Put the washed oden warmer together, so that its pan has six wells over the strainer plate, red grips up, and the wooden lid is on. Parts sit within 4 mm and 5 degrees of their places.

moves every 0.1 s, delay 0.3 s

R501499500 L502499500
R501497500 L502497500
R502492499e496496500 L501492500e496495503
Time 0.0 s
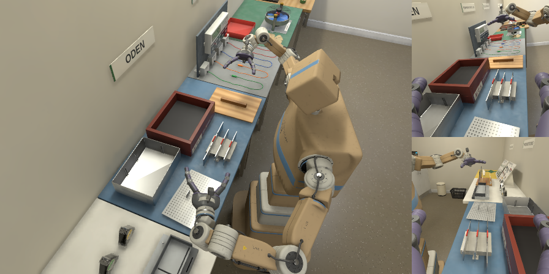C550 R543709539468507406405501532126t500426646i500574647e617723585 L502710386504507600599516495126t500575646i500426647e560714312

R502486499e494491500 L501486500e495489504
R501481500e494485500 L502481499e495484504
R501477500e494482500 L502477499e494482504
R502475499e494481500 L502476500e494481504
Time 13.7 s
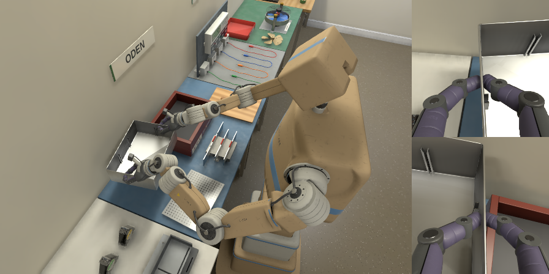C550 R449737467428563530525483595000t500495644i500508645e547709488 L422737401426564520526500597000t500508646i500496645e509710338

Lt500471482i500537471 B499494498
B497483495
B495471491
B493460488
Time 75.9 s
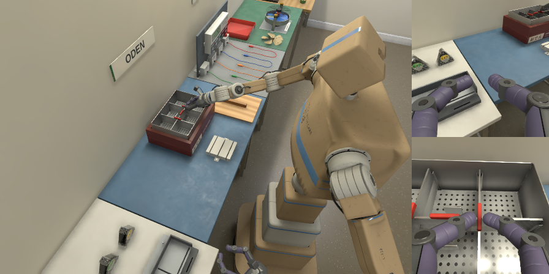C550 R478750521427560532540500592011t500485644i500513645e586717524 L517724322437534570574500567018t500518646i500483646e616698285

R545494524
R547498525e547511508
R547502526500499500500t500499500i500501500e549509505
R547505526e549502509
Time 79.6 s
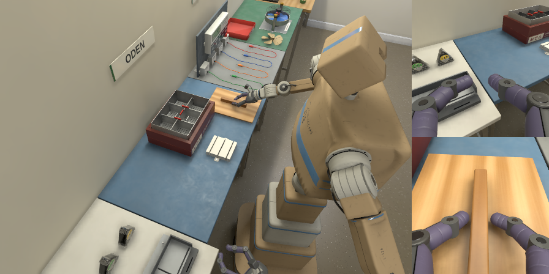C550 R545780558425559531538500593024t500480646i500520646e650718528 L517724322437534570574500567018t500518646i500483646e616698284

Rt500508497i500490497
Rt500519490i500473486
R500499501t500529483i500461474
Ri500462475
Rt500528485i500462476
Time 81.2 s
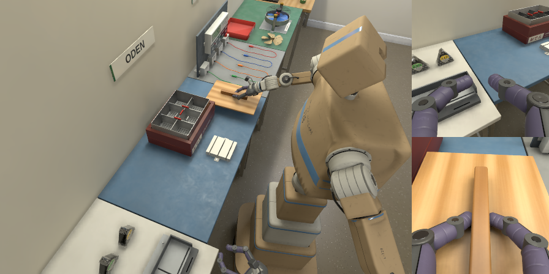C550 R544764560425559531538500592013t500485645i500515645e652710534 L517724322437534570574500567018t500518646i500483646e616698284

R480469497500484500500
R480475492500481500500
R481482488500481500500
R480484485500481501500
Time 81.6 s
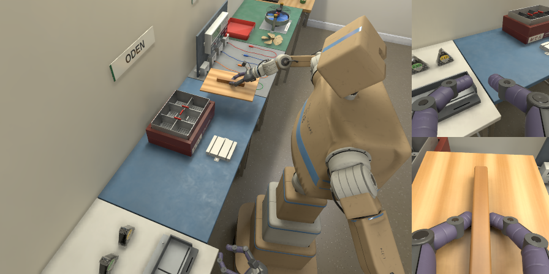C550 R535743562422559521526500597013t500485645i500515645e646695548 L517724323437534570574500567018t500518646i500483646e616698284

R481488482500481501500i500461475
R481491479500481500500e475476513
R482493478500481500500
R484495479500482501500
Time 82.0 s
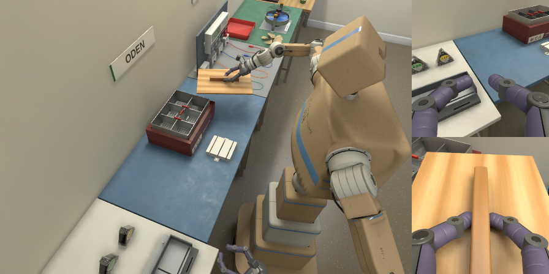C550 R527737557419559501501500600013t500485645i500515645e639689553 L517724323437534570574500567018t500518646i500483646e616698284

R486496480501482501500e475501502
R486497479501482500500
R485498475500481500500
R484499473500480500500
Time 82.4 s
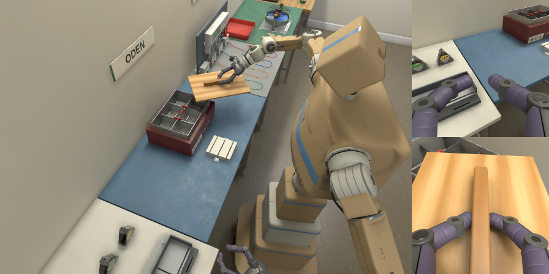C550 R519735547422559478473500596013t500485645i500514645e628680558 L517724323437534570574500567018t500518646i500483646e616698284

R484500473500481501500
R485500473500481501500
R486502474500482500500
R487504475500483500500
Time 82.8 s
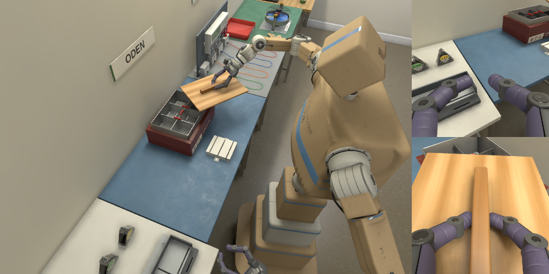C550 R513735537431559458448500585013t500485645i500514645e615687556 L517724323437534570574500567018t500518646i500483646e616698284

R490507478500486500500
R493509483501492501500
R497506490501497501500
R500501496500499500500
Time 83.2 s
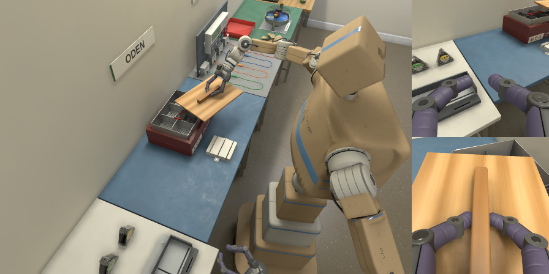C550 R506738525446559440426500568013t500485645i500514645e596690551 L517724323437534570574500567018t500518646i500483646e616698285

hold
hold
hold
hold
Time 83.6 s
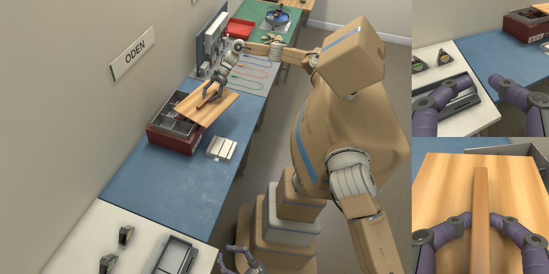C550 R504741521450559436421500561013t500485645i500514645e590690548 L517724322437534570574500567018t500518646i500483646e617698285

B501498503
B504490514
B508478532
B513468548
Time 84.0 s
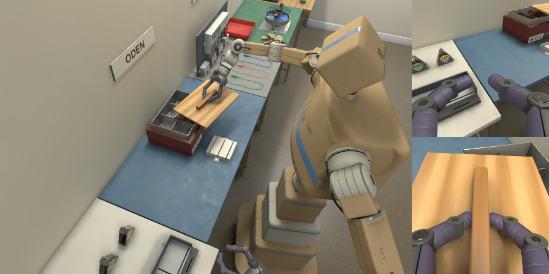C550 R504741520450559436421500561013t500485645i500514645e589690548 L517724322437534570574500567018t500518646i500483646e617698285

B516462557
R500498502 B518459561
B516462556
B512470544
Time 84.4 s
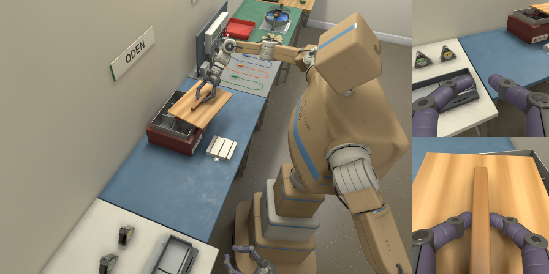C550 R494741519456559433416500555013t500485645i500514645e576690553 L523725322431534564568500573018t500518646i500483646e625698293

B507482527
hold
hold
hold
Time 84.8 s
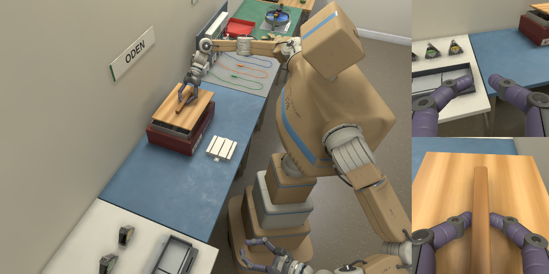C550 R473742515468559426408500540013t500485645i500515645e550690562 L534724327422534552556500583018t500518646i500483646e641698313

hold
hold
hold
hold
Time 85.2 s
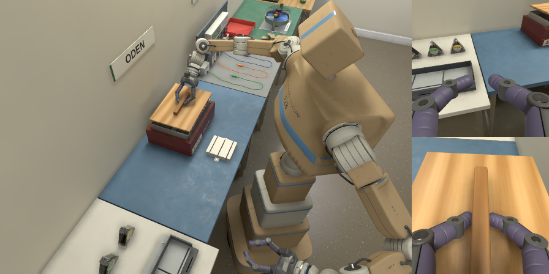C550 R472741513469559426408500539013t500485645i500514645e547690562 L536725325421534551554500584018t500518646i500483646e642698315

hold
R501502498t500527486i500461474
R500508498499501501500
R499511498
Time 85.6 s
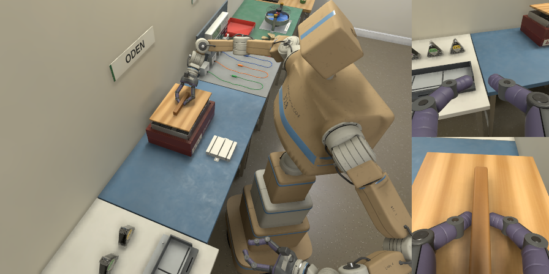C550 R471741514469559426408500539013t500485645i500514645e547690562 L536724326421534551554500584018t500518646i500483646e642698315

R500510500
R501508500
R501505500
R501502500
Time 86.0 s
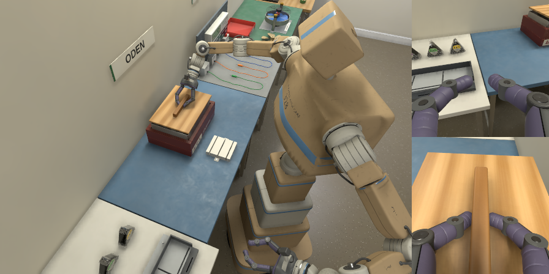C550 R471745513468558425408500539013t500485645i500514645e547692561 L536724326421534551554500584018t500518646i500483646e642698315

hold
hold
hold
R502498500t500514494i500478489
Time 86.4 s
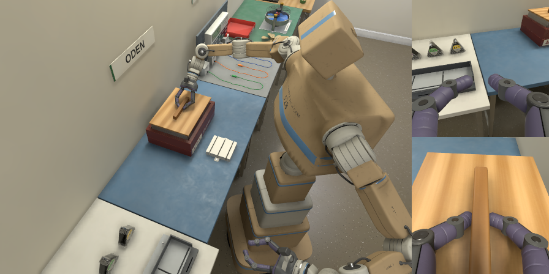C550 R471748513468558425408500539013t500485645i500514645e546693560 L536724326421534551554500584018t500518646i500483646e642698315

R502497500t500501500i500499500
Rt500498500i500502500
R501496500t500496500i500504500
R502487500t500492500i500508500
R502478501t500497500i500503500
R505472507t500487501i500513501
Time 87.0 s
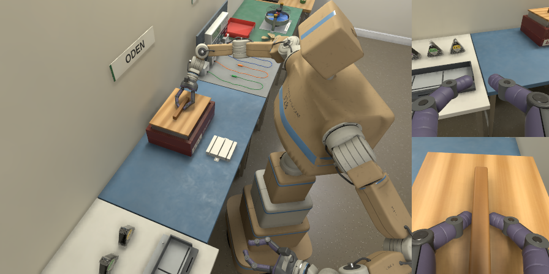C550 R471748513467558425408499540018t500482645i500517646e546693560 L536724326421534551554500584018t500518646i500483646e642698315

R508468514t500485501i500516501
R511466523
R514466530i500509500e512477517
R516468532t500497500e513473518
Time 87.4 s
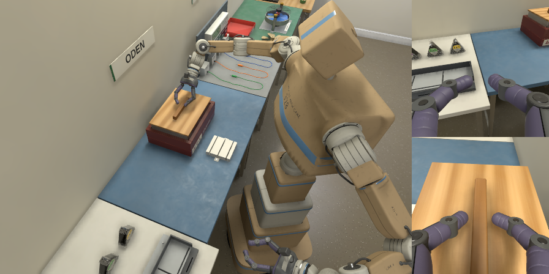C550 R471740514467558426408499540030t500476646i500523646e548690563 L536724326421534551554500584018t500518646i500483646e642698315

R515472530e512474514
R512478524i500501500e509479509
R509485517e505486505
R505492508
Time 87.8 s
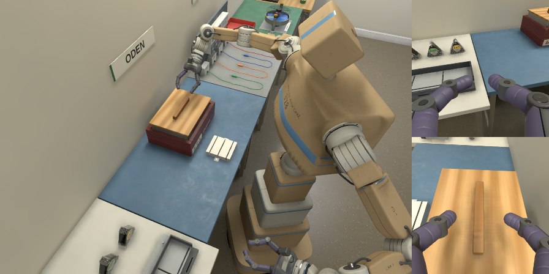C550 R476726526467558426408499540058t500462646i500537647e553681570 L536724326421534551554500584018t500518646i500483646e642698315

hold
hold
hold
hold
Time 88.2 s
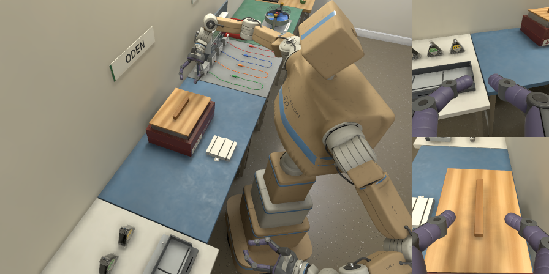C550 R480720533467558425408499540059t500462646i500538647e556674574 L536724326421534551554500584018t500518646i500483646e642698315

R502499499
hold
hold
hold
hold
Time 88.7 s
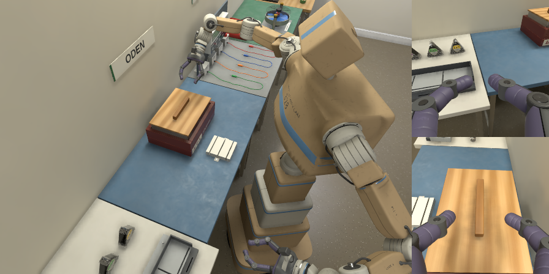C550 R480720533467558425408499540059t500462646i500538647e556675574 L536724326421534551554500584018t500518646i500483646e642698315

hold
hold
hold
hold
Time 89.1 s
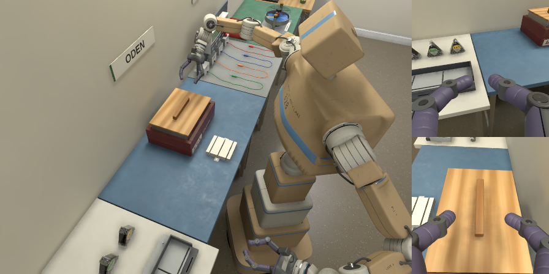C550 R480720533467558425408499540059t500462646i500538647e556675574 L536724326421534551554500584018t500518646i500483646e642698315

hold
hold
hold
hold
